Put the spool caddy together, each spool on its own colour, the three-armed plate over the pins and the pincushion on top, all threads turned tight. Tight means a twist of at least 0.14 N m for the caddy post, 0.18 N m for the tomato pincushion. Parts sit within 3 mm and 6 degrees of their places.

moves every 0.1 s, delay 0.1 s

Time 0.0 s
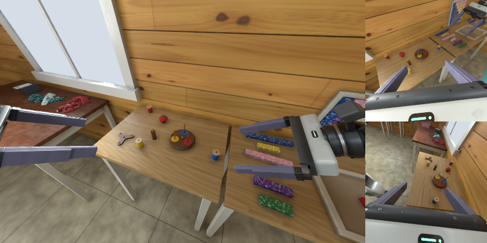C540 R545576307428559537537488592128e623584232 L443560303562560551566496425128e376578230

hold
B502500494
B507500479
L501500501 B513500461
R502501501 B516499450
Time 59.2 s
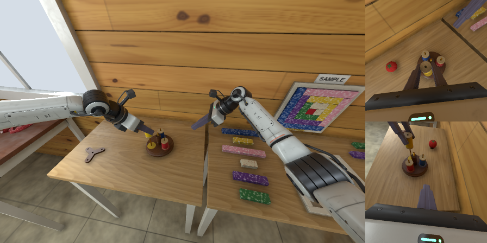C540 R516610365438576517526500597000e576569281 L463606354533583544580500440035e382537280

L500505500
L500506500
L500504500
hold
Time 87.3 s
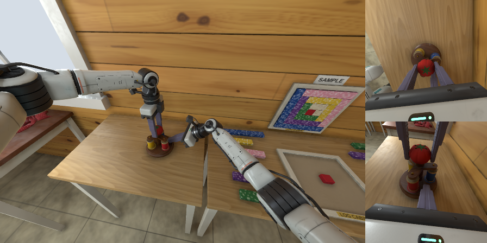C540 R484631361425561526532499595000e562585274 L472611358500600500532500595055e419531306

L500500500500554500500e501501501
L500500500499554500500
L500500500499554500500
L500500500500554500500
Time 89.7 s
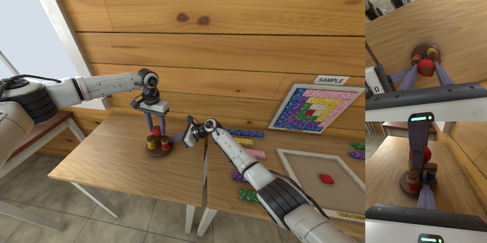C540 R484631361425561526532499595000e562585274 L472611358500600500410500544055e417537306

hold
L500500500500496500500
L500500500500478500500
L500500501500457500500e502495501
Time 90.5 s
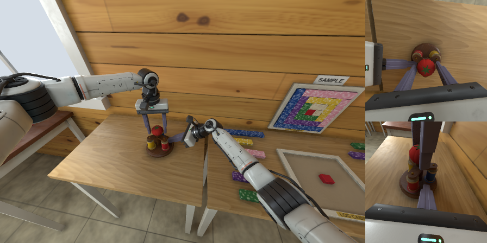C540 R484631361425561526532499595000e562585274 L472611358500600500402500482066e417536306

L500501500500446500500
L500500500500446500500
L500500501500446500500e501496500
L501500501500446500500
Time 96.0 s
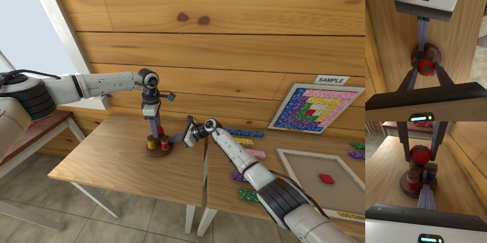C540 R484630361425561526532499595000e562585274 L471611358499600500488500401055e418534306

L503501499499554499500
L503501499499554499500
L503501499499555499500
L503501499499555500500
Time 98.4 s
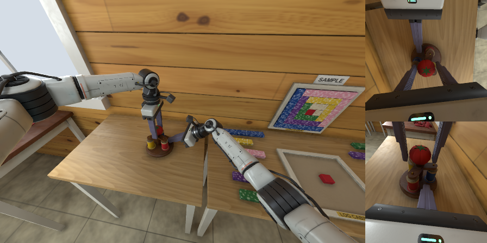C540 R484630361425561526532499595000e562585274 L472611358500600500493500400066e418536306

L500500501500446500500
L500500501500446500500
L500501500500446500500
L500501500500446500500
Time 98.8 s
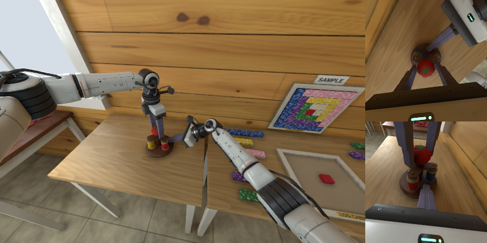C540 R484631361425561526532499595000e562585274 L472611358500600500568500427066e418534306

L500500501500446501500
L500500501500446501500
L501501500500446500500
L500501500500446500500
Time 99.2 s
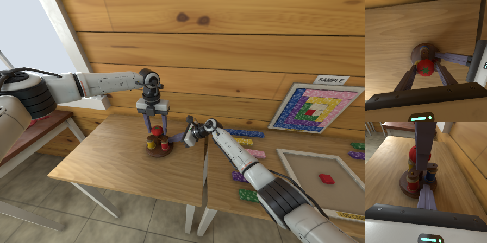C540 R484631361425561526532499595000e562585274 L472611358500600499600500499066e419533306

L500500501500446500500e500494499
L500500501500446500500
L500501500500446501500
L500501500500449501500
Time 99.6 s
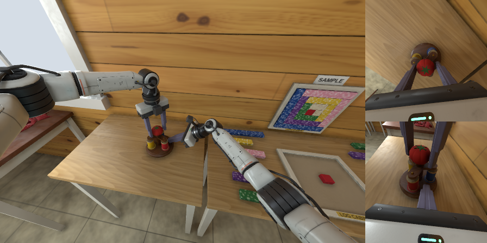C540 R484631361425561526532499595000e562585274 L472611358500600499569500572066e419532306

L500500500500468500500
L500500501500489500500
hold
L500501500500500500485
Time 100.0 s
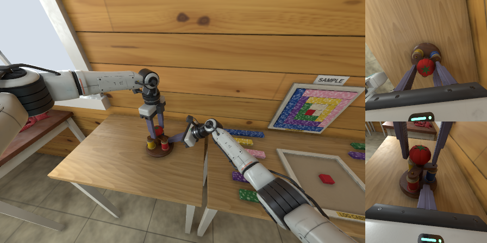C540 R484631361425561526532499595000e562585274 L472611358500600500537500593066e419531306

L500501500
hold
hold
hold
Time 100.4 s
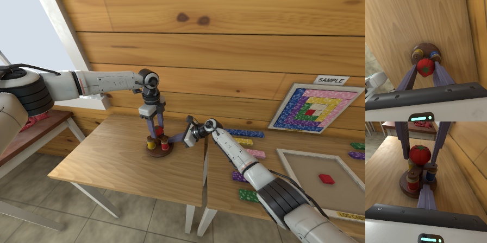C540 R484631361425561526532499595000e562585274 L472611358500600500537500593056e419531306

hold
hold
L500501501500501500493
L500501501500501500504
L500501501500500500500
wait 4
L500501501500523500507
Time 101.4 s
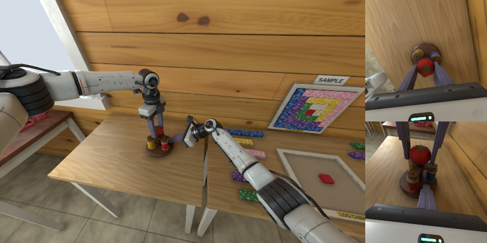C540 R484631361425561526532499595000e562585274 L472611358500600500537500593056e419531306

L500501501500546500500
L500501501500554500500
L500501501500555500500
L501501501500556500500
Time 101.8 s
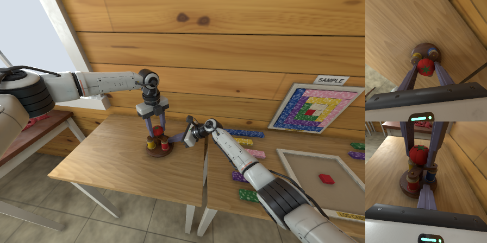C540 R484631361425561526532499595000e562585274 L472611357500600500579500561056e419533306

L501501502500556500500e501499500
L501501502499556500500
L501501502500556500500
L502501501500556499500
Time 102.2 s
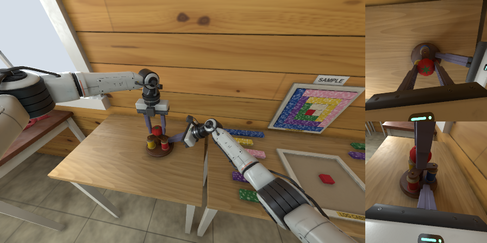C540 R484630361425561526532499595000e562585274 L472611358499600500598501482056e419533306

L502501501500556499500
L503501501500556499500
L503501500499556499500
L503501500499556499500
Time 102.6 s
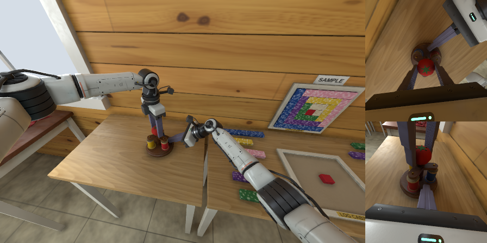C540 R484630361425561526532499595000e562585274 L471611358499600500553501415056e418535306

L503501500499556499500
L503501500499555499500e500501500
L504501499499555499500
L504501499499556500500
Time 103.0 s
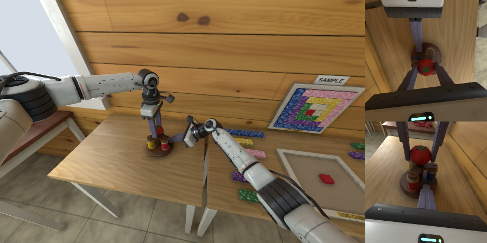C540 R484631361425561526532499595000e562585274 L471611358499600501473501404056e418536306

L503501499499556500500
L503501499499556500500
L502501499499555500500
L502501498499551500500
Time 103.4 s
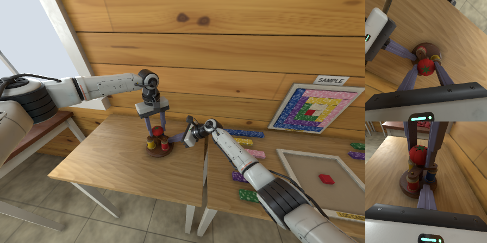C540 R484631361425561526532499595000e562585274 L471612358500600501411500455056e418537306

L502501498499544500507e502499501
L502501499499535500500
L502501500499526500500
L501501500500517500500
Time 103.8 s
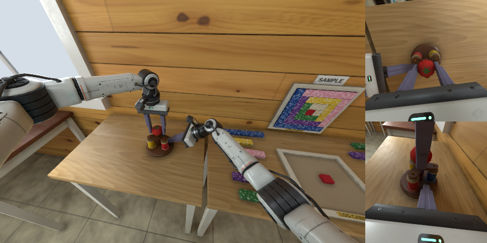C540 R484631361425561526532499595000e562585274 L472611358500600500402500517056e418537306

L502501501500510499507
L502500501500505499500
hold
hold
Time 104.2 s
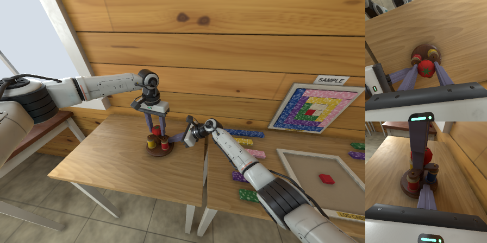C540 R484631361425561526532499595000e562585274 L472612358500600500406500534055e418537306

hold
hold
L502500500500501500500
hold
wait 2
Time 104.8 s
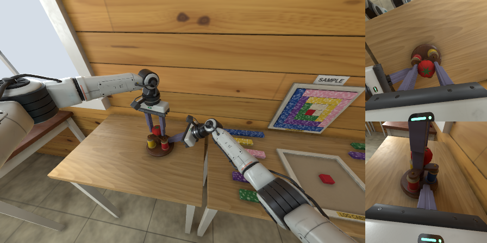C540 R484631361425561526532499595000e562585274 L472612358500600500406500535054e418537306

hold
L501500500500501500500
hold
hold
L502500500500500500515
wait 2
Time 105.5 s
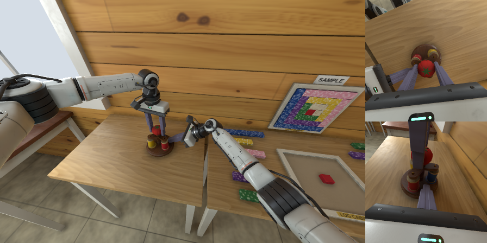C540 R484631361425561526532499595000e562585274 L472612358500600500406500535054e418537306

hold
L499501500500500500500
hold
hold
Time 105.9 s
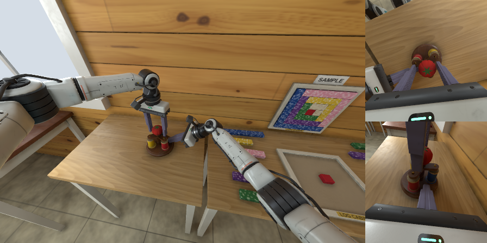C540 R484631361425561526532499595000e562585274 L472611358500600500407500536069e418537306

hold
hold
hold
hold
L499501501
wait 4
L500500501500497500500
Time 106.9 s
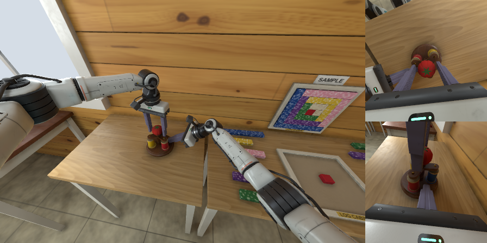C540 R484631361425561526532499595000e562585274 L472612358500600500407500536069e418537306

L500500501500478500500
L500501500500458500500
L500501500500450500500
L500501501500448500500
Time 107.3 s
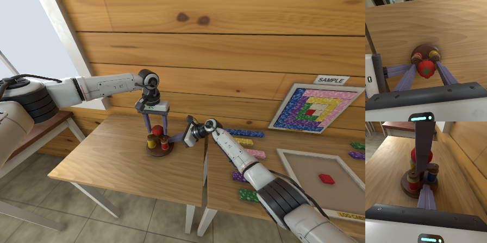C540 R484631361425561526532499595000e562585274 L472612358500600500400500504069e418537306

L500500501500448500500e501496500
L500500500500448500500
L501500500500448500500
L500501500500451500500
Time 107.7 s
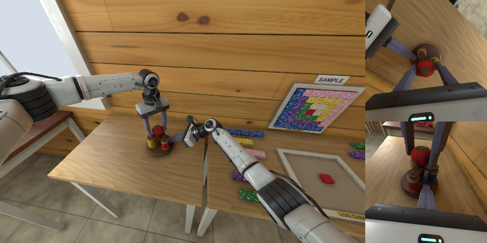C540 R484630361425561526532499595000e562585274 L472611358500600500426500433069e418536306

L500501501500470500500
L500500501500489500500
hold
L500500500500500500480
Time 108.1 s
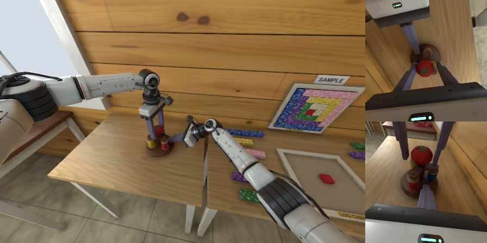C540 R484630361425561526532499595000e562585274 L472612358499600500465500406069e418536306

hold
hold
hold
hold
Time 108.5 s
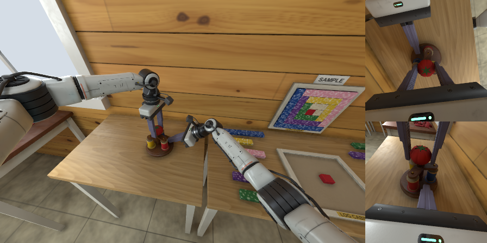C540 R484630361425561526532499595000e562585274 L472611358499600500465500406056e418536306

hold
hold
L500501500499501500490
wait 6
L500501499500516500506
L500501499500530500500
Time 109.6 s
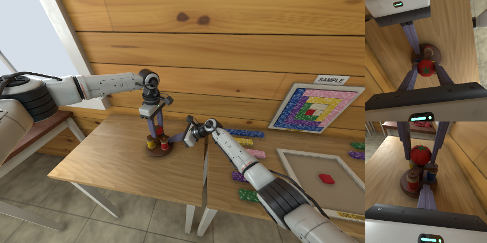C540 R484630361425561526532499595000e562585274 L472611358499600500465500406055e418536306

L500501500499527500500
L500501500499516500500
L500501500500508500500
L500501500500504500500
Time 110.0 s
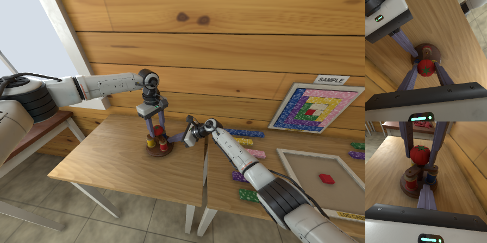C540 R484630361425561526532499595000e562585274 L472611358500600500437500422056e418536306

hold
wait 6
L500501500500502500514
hold
hold
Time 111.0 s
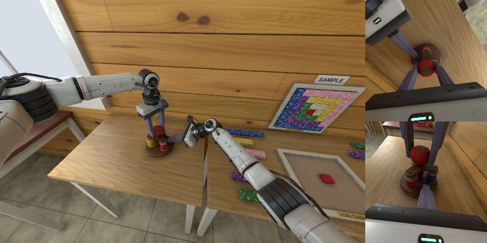C540 R484630361425561526532499595000e562585274 L472611358500600501435500424055e418536306

hold
hold
hold
hold
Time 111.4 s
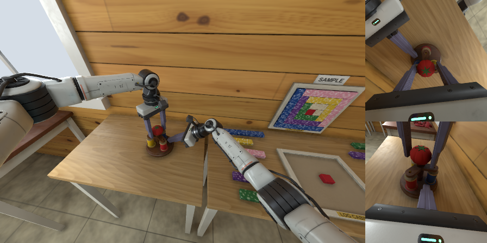C540 R484630361425561526532499595000e562585274 L472612358500600501434500425069e418536306

hold
R507498497 L500489500
R514489494499500499518 L500477500
R521475493 L499465500e499482498
R526468491499500500540 L495459498e496479496
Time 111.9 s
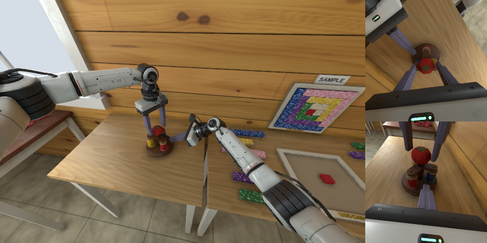C540 R488627359425561525532500595000e566586273 L472605357500600500434500425069e418534305

R527468490499500500540 L480466493e482485491
R524472491500500500540 L465479487499500500500e469491485
R517480493500499500536 L459488486
R511488496 L463493486
